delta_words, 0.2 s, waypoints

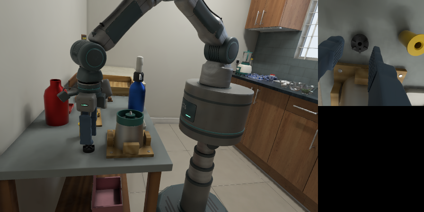R -189 298 562, 0 100 9, -12 -9 99, 45. Base. Camera 1171, 4 31 95, 99 -12 0

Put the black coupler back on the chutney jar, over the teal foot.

R left 1 down 11 away 1 tipaway 0 B500500500
